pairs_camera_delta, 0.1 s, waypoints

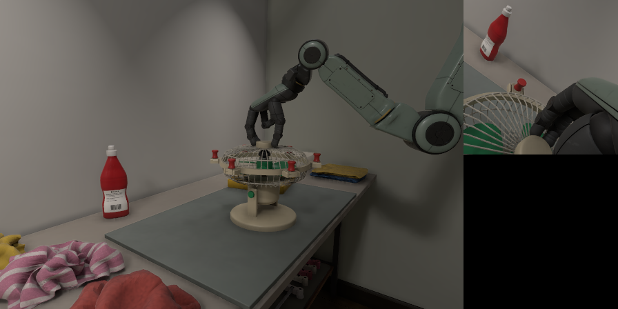R 95 -41 809, -2 98 18, -79 -12 60, 42, tips 20 24 149, 32 85 150, 8 85 150, -14 51 67. Base. Camera 347, 0 -98 -17

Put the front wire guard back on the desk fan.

position x=+0 y=+0 z=+0 rotation rx=-0.1 ry=+0.0 rz=+0.0 grip=+1 thumb thumb_x=+0 thumb_y=+1 thumb_z=+0 index index_x=+0 index_y=+1 index_z=+0 middle middle_x=+0 middle_y=+1 middle_z=+0 ring ring_x=+0 ring_y=+0 ring_z=+0 | base forward=+0 left=+0 turn_left=+0.0
